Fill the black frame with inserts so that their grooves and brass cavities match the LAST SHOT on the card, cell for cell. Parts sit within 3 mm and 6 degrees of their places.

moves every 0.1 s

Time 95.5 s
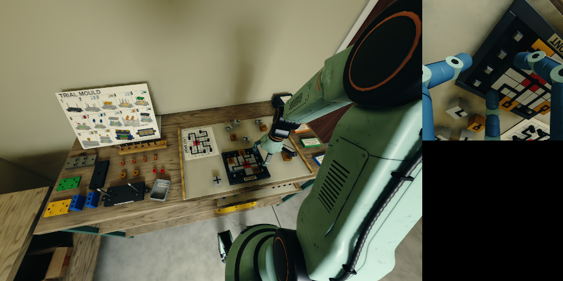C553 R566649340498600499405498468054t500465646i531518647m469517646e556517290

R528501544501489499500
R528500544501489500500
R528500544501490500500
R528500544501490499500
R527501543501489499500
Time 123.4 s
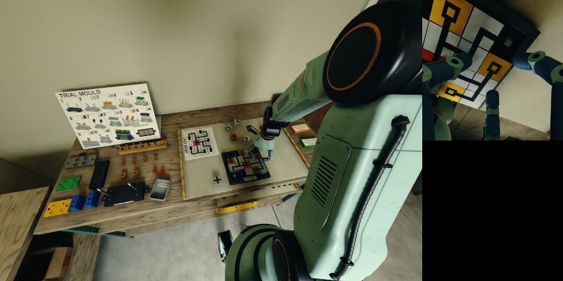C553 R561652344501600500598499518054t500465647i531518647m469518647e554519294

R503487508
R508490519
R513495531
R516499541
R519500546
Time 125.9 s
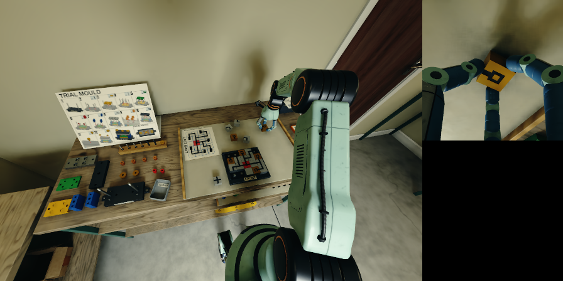C553 R583660396500600500599500517032t500480647i523512647m477513647e566552324

Rt500507495i481491491m519490491
Rt500508496i483493492m518492492
Ri483494493m518494493
hold
Ri483495493
Rm518495493
R500499500
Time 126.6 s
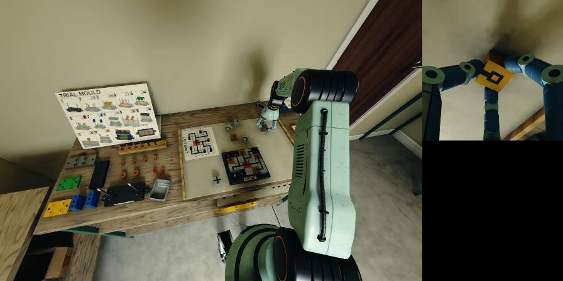C553 R583660396500600500599500517030t500480645i522511646m478511646e566552324

R500495500
R500489500
R499481499
R498476496t500507497i482496493
R494475488
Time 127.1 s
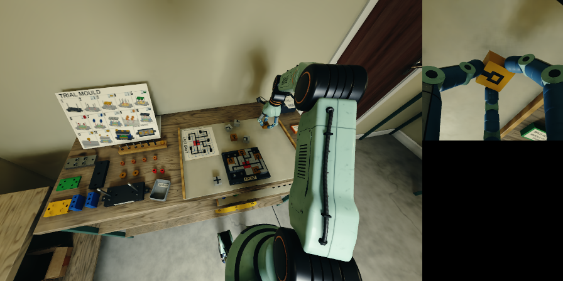C553 R582652394500600500599500517030t500480645i522511646m478511646e565548322

R489478479
R483485469
R480493462t500506497m519496492
R478497458499499500500i482496493
R478499458
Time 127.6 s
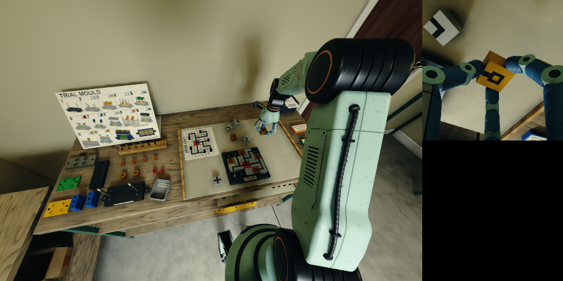C553 R572647376500600500598500517030t500481645i522512646m478512647e560532310

R477500457t500505498
R477502458500499501500
R480504461
R482505465
R487504474t500504498
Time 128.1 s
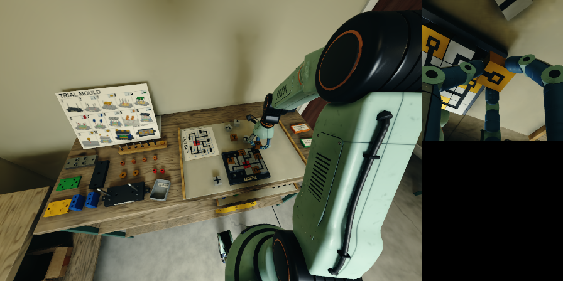C553 R561649355499600501598501518030t500481645i522512646m478512647e554522298

R492503484i481496492
R496502493
R499500498499500500500
Rt500504499
Ri481497492m519496492
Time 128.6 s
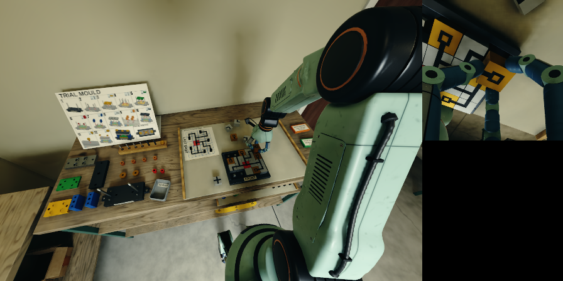C553 R559650352499600500598501518030t500480645i522512646m478512647e553521297

R500500500
R500504500500500498500
R500508500500500497500t500503498
R499509500501500497500
R498508499t500502499i486496495m514495495
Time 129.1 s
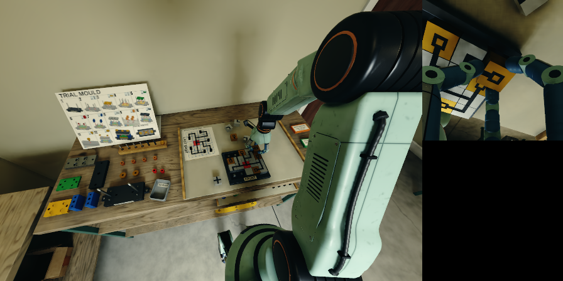C553 R559653352503600501598497518030t500480645i522512646m478512647e553522299

R499505499500500500500t500501500i495499498m505499498
R500502500t500499500i501501500m499501500
Rt500497500i503502500m498502500
R500500500t500495500i504503500m496503500
Rt500487501i508505500m492505500
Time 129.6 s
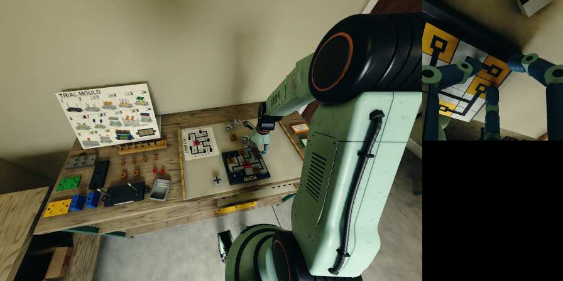C553 R559654352502600501598498518039t500476645i526515647m474514647e553523300

Ri506504500m494504500
Rt500492501
hold
R500499500t500498500
R500496500
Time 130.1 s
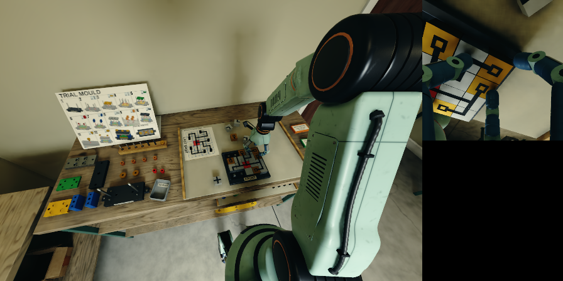C553 R559654352502600501598498518054t500465646i531518647m469517647e553523299

R500492501
R499488504500502500500
R498488508500505500500
R495494520500511501500
R492502531500517501500
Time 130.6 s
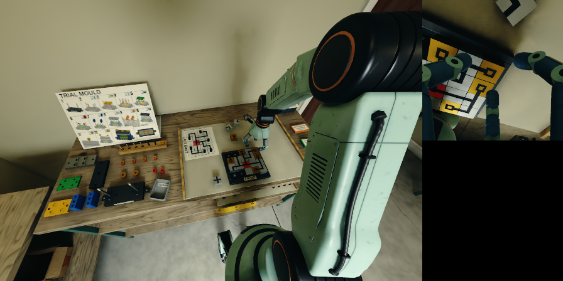C553 R557650359502600501600498506054t500465646i531518647m469517647e552522299

R490509539500520501500
R490512540500521501500
R492511531500517501500
R495508519500510501500
R498504509501505501500
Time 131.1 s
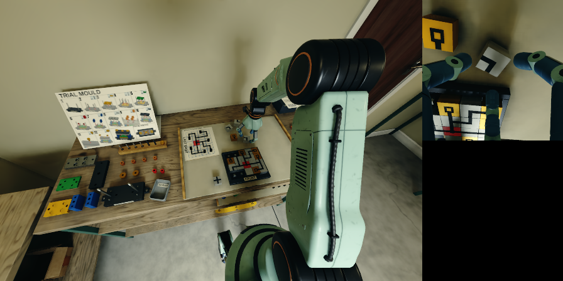C553 R554654374500600499598500479054t500465646i531518647m469517647e551533311

hold
hold
hold
R500504500
R501508500t500505500i495497500m506497500
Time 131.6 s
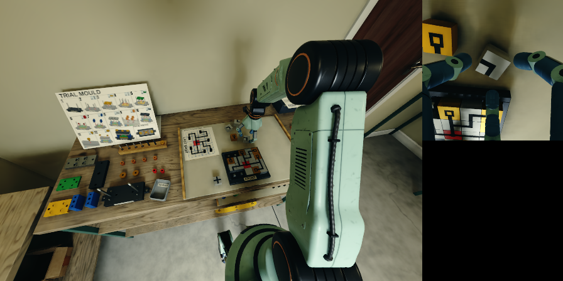C553 R554656375500600500597500477054t500465646i531518647m469517647e551533312

R501511500t500511500i490494500m511494500
R500511501t500511500i490494500m511494500
R500508500t500511500i489494500m511494500
R500505500t500511500i498499500m501500499
Rt500501499i496499498m505498497
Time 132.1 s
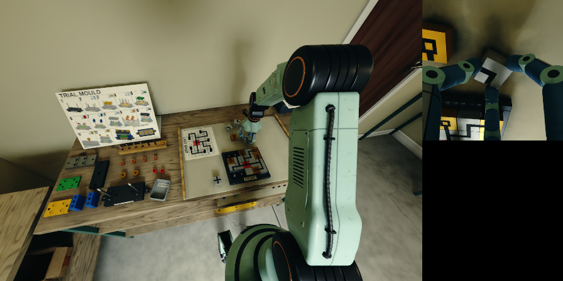C553 R554660375500600500597500477033t500479647i524513648m477513648e551536314

Rt500502497i491496495m510496495
Rt500503497i486493494m515492494
Rt500505497i486494494m515494494
Ri486496495m514495495
Ri486497495m514496495
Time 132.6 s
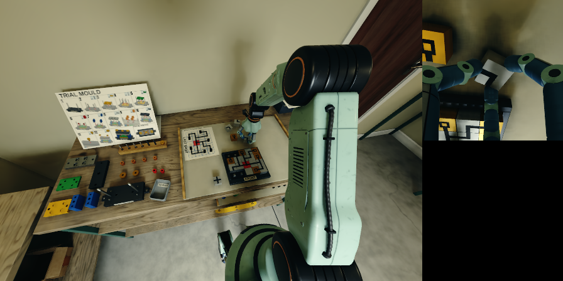C553 R554660375500600500597500477031t500478645i523511646m478511646e551536314

hold
Rt500505499m514497495
Ri486497495
hold
R500497500
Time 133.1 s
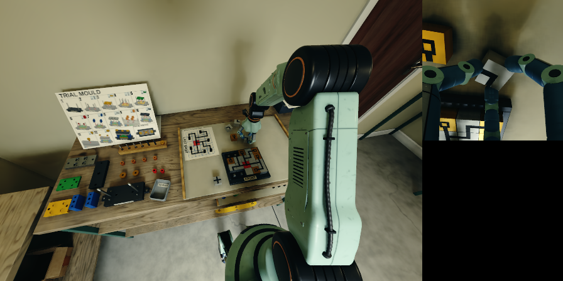C553 R554660375500600500597500477031t500479645i523511646m478511647e551536314

R500492500
R499486499
R499480498500499500500
R496476494500497500500
R490476487500494500500
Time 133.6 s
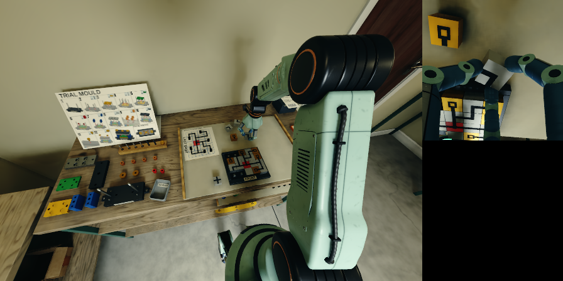C553 R552650373500600501598500480031t500479646i523511646m478511647e551531309

R484482479499491499500
R479490472499488499500
R476497468499486499500t500503499i485498495m515497495
R475501467499486499500
R476503468499486500500
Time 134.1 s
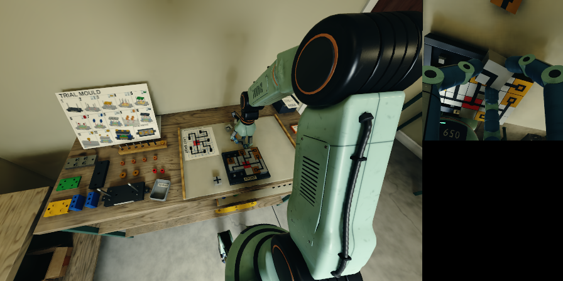C553 R540647357502600500600498504031t500479646i522512647m478511647e546522299

R477505470499487500500
R482505475499489500500
R488504483500492500500
R494503491500496500500
Rm516498495
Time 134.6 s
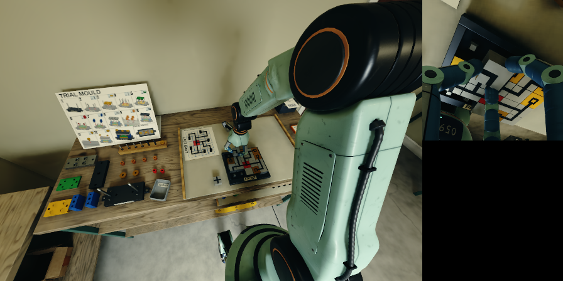C553 R533649347502600500598498519031t500479646i522512647m478512647e542520294

Rt500502499m516498494
hold
hold
R499502501499500501500
R499504502
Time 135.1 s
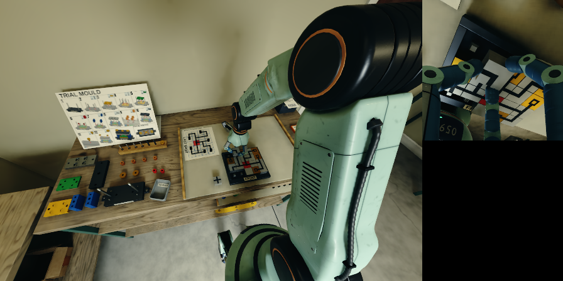C553 R533650348501600499598499519032t500479645i522512647m478512647e542520295

R500505501
R501505500
R501508499
R501510499t500501499i489497496m511497496
R501507499t500501500i496499499m504499499
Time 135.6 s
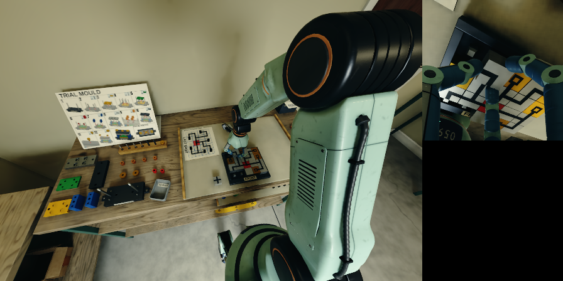C553 R533654348501600499598499519032t500479645i523512647m478512647e542522297

R501503500t500499500i501501500m499501500
R500501500t500497500i503502500m497502500
Rt500495500i504503500m496503500
Rt500489501i508506500m492506500
Rt500490501i506504500m494504500
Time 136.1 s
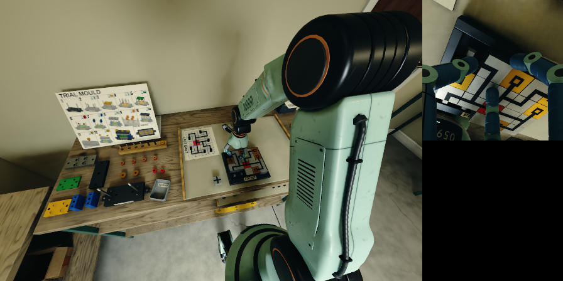C553 R533655347501600499598499519047t500470646i529516647m471516647e542522298

Ri503502500
Rt500496500
hold
R500496500t500499500
R500492500
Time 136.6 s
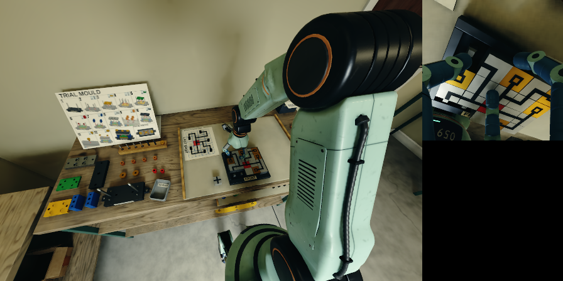C553 R533653347501600499598499519054t500465646i531517647m469518647e542522297

R500489502
R499487506500499500500
R498489516500497500500
R498494526500495500500
R498498536500493500500
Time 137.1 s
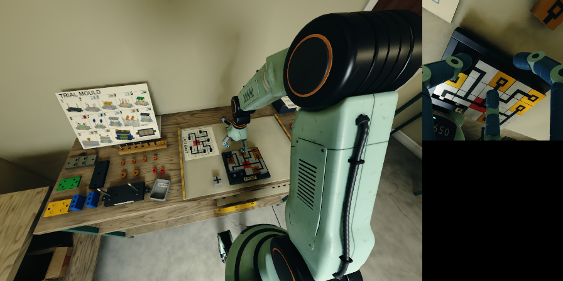C553 R533648356501600499597499524054t500465646i531517647m469518647e542522298

R497500541500492501500
R496501544500492501500
R496501545501492500500
R496503544501493500500
R496506544501493501500
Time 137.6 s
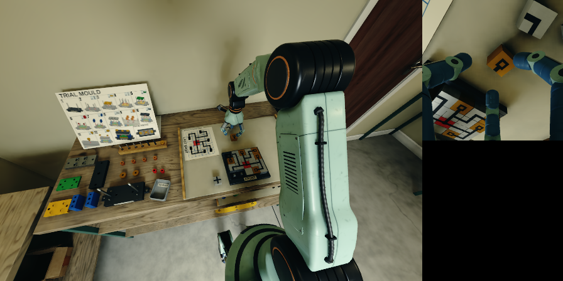C553 R531649380501600499592500538054t500465646i531517647m469518647e541533311

R496510542501492501500
R497512538501492501500
R498511529501494500500
R499509519501497500500
R499505509
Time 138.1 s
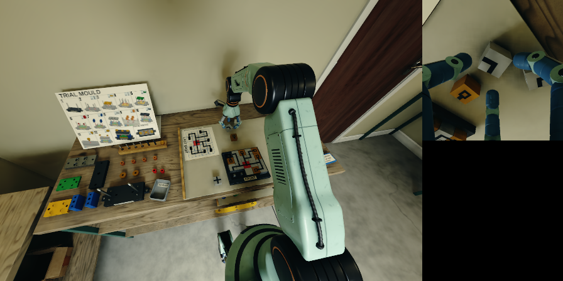C553 R530655396500600499588500547054t500465646i531517647m469518647e540548322

hold
R500500500
R500500500
R500500500500499500500
R500503501
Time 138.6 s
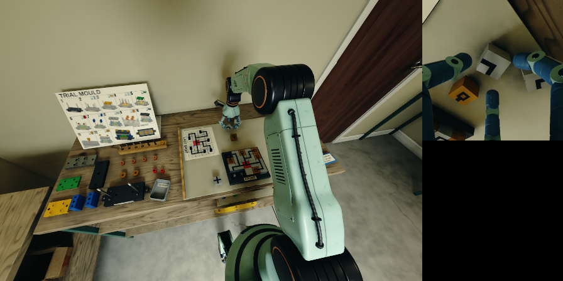C553 R530655396500600500588500548054t500465646i531517647m469518647e540548322

R501507501t500503500i496498499m504498499
R501510501t500511500i489494499m512494499
R500512500t500511501i489494500m511494500
R500509500t500511500i490494500m510494500
R500505500t500512500i496498500m502499500
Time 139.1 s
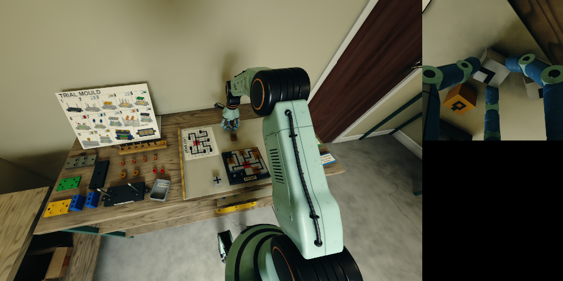C553 R530659397500600500588500548034t500476647i523512648m477512648e540551324

R500503500t500502499i496499498m505499498
Rt500504497i491497496m510496496
Rt500504496i487494494m515493493
Rt500506497i486494494
hold
